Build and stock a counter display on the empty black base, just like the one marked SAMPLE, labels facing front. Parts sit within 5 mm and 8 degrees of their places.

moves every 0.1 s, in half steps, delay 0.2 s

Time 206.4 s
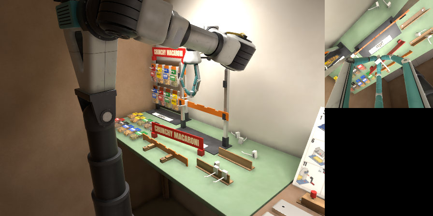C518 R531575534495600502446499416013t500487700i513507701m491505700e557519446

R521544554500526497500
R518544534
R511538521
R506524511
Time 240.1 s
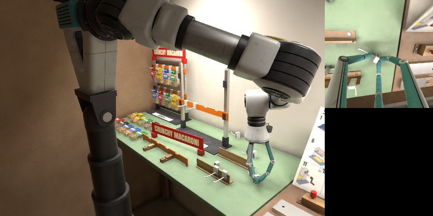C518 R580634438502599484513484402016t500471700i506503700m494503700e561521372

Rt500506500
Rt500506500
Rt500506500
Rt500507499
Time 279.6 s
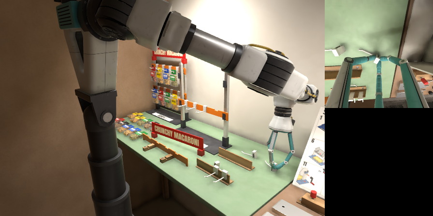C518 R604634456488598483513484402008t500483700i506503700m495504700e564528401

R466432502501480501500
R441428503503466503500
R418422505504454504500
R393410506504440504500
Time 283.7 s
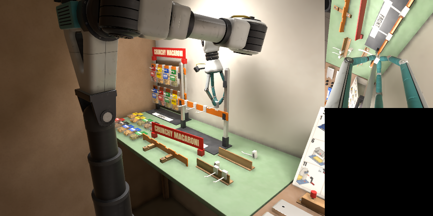C518 R560586520510599488581499559008t500483700i506503700m495504700e563508441

R496524502501504501500
R497530500
R497534500
R497534500
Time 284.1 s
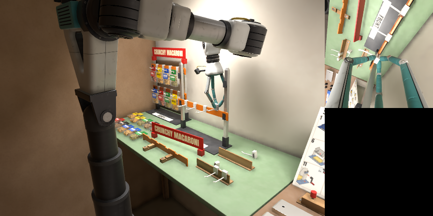C518 R560589521508599489582500557008t500483700i506503700m495504700e563509441

R497528500
R499518499
R500508497
hold
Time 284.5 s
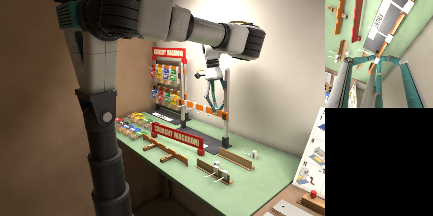C518 R560595521508599489582500557008t500483700i506503700m495504700e562512441

hold
hold
hold
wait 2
R499498499
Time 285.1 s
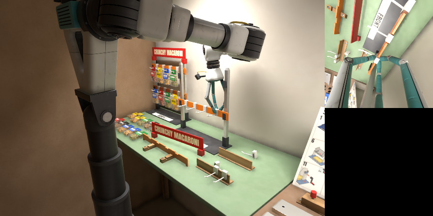C518 R560595520508599489582500557008t500483700i506503700m495504699e562512440

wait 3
Rt500496499i503502499m497502499
Rt500497499
Rt500497499i503502499m497502499
Rt500496500i505503500m496502500
Rt500494500i505503500m495503500
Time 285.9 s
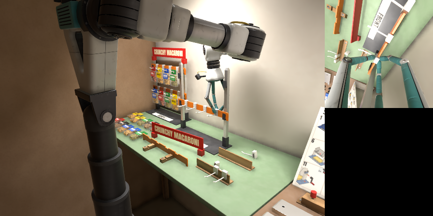C518 R560595520508599489582500557013t500480699i508504699m493505699e562512440

R497498500t500494501i506503501m494503501
Rt500494500i505503501m494503501
Rt500495500
hold
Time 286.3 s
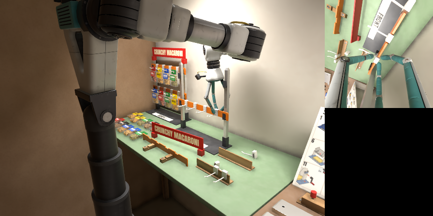C518 R560595520508599489582500557026t500474699i514508699m487508699e562512440

hold
Rm499500500
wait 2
R497474503
R499448504
R496428507
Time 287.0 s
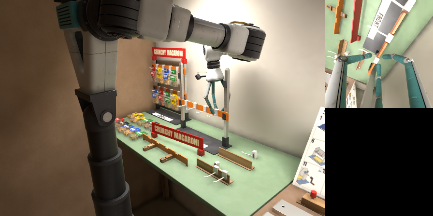C518 R560595520508599489582500557034t500469699i517510700m483510699e562512440

R495422509
R490432518
R486446528
R481466542501498501500
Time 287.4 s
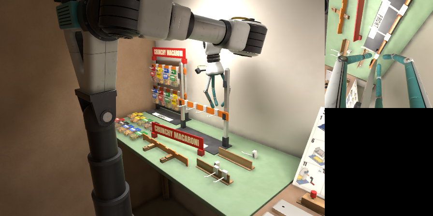C518 R560587521508599489582500557034t500469699i517510700m483510699e563508441

R475480552
R467494549503498503500
R460500536506498503500
R451506513507498504500
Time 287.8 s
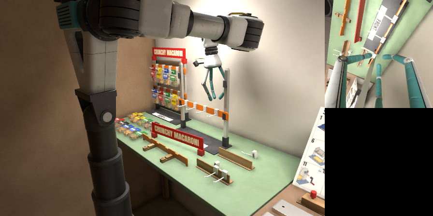C518 R558580527508599489582500557034t500469699i517510700m483510699e562505446

R440510489509496505500
R424518462510496507500e514536451
R405526442512496508500
R390538426509496508500
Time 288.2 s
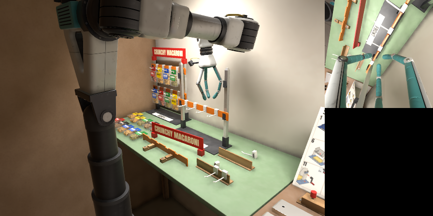C518 R551581531506600493581500558034t500469699i517510700m483510699e560506448

R381546418507498507500
R385548419506498505500
R395544428
R417536442
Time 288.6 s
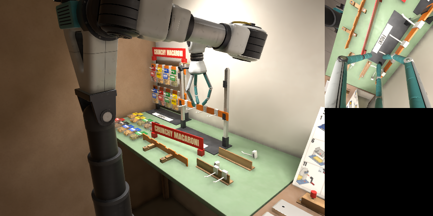C518 R536587521502600498580499560034t500469699i517510700m483510699e563513438

R438526458500498503500
R463514475
hold
hold
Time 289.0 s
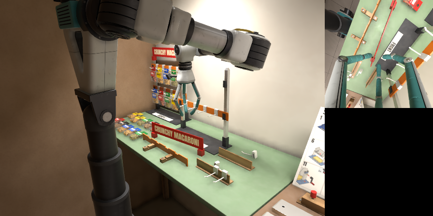C518 R522593511501600501580499561034t500469699i517510700m483510699e563518432

hold
hold
hold
R479512500
R460526499
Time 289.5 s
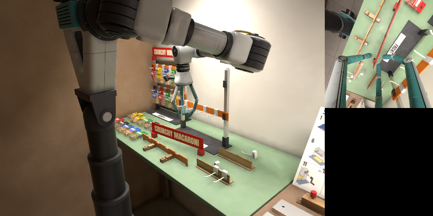C518 R520594509500600500579500561034t500469699i517510700m483510699e563519432

R435548498
R416562498
R402572496
R398576494
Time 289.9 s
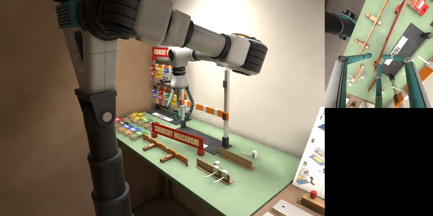C518 R514599509500600500579500561034t500469699i517510700m483510699e561522434

R408570495e459556525
R423562496
R445558496
R462558498
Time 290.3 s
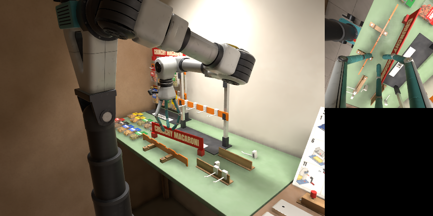C518 R499610508500600500579500561034t500469699i517510700m483510699e555530439

R479552500
R487544499
R494530500
hold
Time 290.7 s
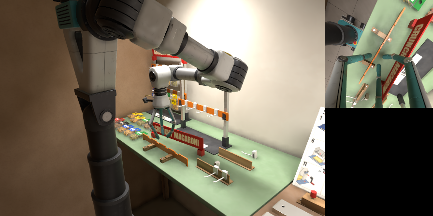C518 R493619508500600500579500561034t500469699i517510700m483510699e551536441

hold
hold
hold
R497514500500502500500
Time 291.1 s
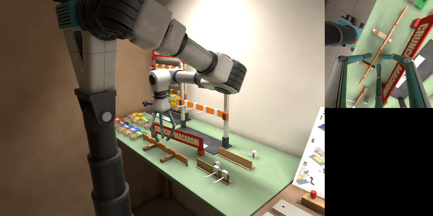C518 R493622508500600500579500561034t500469699i517510700m483510699e550537441

R494528500
R491540498
R491542498
R491538495
R493532496
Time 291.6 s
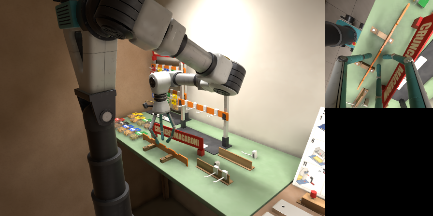C518 R493626508500600500580500560034t500469699i517510700m483510699e549539440

R494520497
hold
hold
R497500500
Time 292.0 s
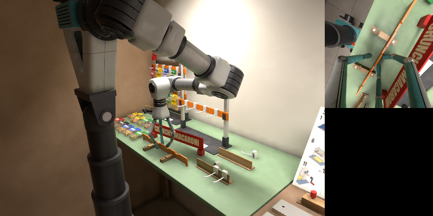C518 R492632507500600500580500560034t500469699i517510700m483510699e547541440

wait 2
Rt500503502i495497501m505497501
Rt500504501i495497500
Rt500506501i494497500m506497500
Rt500508499i496498499m504498499
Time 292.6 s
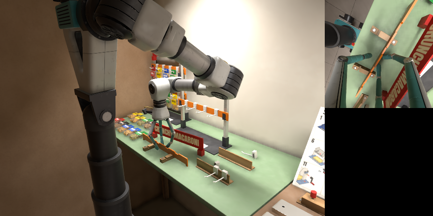C518 R492632507500600500580500560033t500469700i516509700m484509700e547541440

Rt500507500
Rt500508500
Rt500507499
Rt500508499
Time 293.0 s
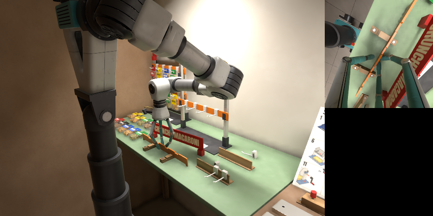C518 R492632507500600500580500560017t500479700i510506699m490506700e547541440

Rt500508499
Rt500507499
Rt500508498
Rt500509498i499499500m501499500
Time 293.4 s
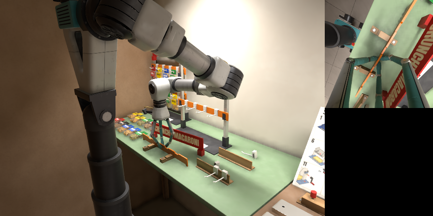C518 R492632507500600500580500560010t500489700i510506699m490506699e547541440

Ri499498500m501497500
Ri499495500m501495500
R499494501i499493500m501493499
R499476501i498491499m502491498
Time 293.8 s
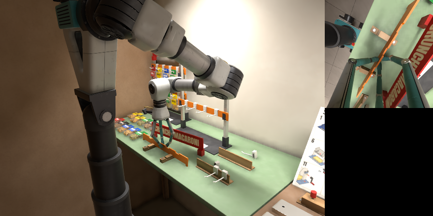C518 R492632507500600500580500560008t500493699i510508700m490508700e547541440

R499450501i498491498m502490498
R501416501
R507386504e527458506
R515364508500500497500
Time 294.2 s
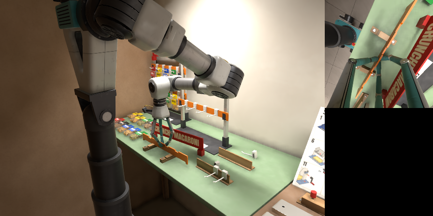C518 R492629507500600500580500560007t500492700i510505700m490505700e548540440

R523350513501500496500
R532344521503500494500
R541342526503502494500
R551346533503502494500
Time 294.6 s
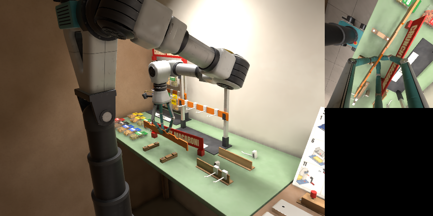C518 R494610508501600501580499560007t500491700i509504700m490504700e552532442

R562350539504502496500
R568356544504500496500e526420510
R572358548e522424509
R575364551503500494500e522400512
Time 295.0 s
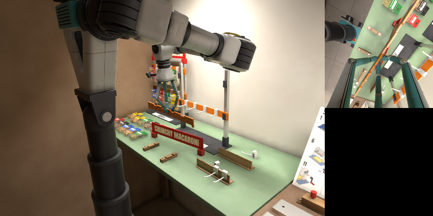C518 R502586513504600503580495560007t500491700i509504700m490504700e558519445

R582368555503500494500e520390510
R585380557503500494500
R587394559504502496500
R580416555504502496500
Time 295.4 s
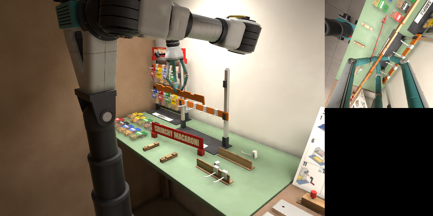C518 R515565521506600505580492559007t500491700i509504700m490504700e561505446

R571434550
R564458546
R559476545503500497500
R550494540
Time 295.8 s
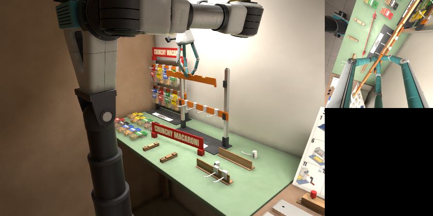C518 R528550530508599506580490559007t500491700i509504700m490504700e562494448

R540502533
R524502521
hold
hold
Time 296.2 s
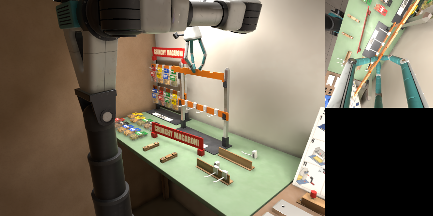C518 R537548537508599507580489559007t500491700i509504700m490504700e561491450

hold
hold
R509500508495498506500
R519502517491496510500
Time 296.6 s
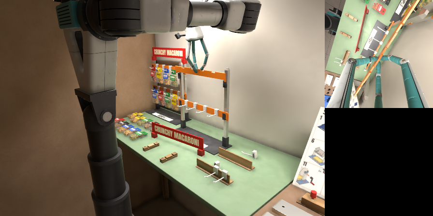C518 R539548538509599507580488559007t500491700i509504700m490504700e561491450

R527504524488494516500
R527504524490494515500
R518504516493496510500
R509506508
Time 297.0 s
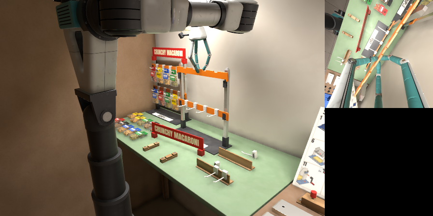C518 R542549540503600503579496561007t500491700i509504700m490504700e560491452

R500508503499498501500
R497512500
R494520500
R494528500
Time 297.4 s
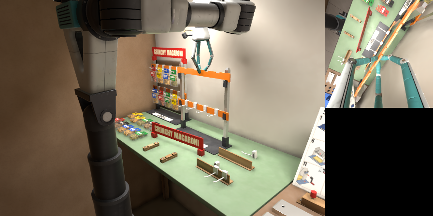C518 R544550542499600501579500562007t500491700i509504700m490504700e559492454

R494532497
R494532497
R494522497
R496512499
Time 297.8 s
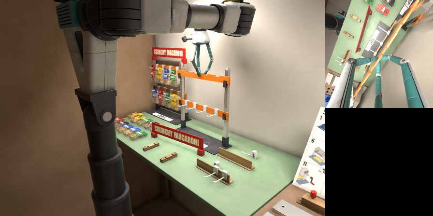C518 R543555542499600500578500562007t500491700i509504700m490504700e559494454

hold
hold
Rt500497499i504502499m496502499
hold
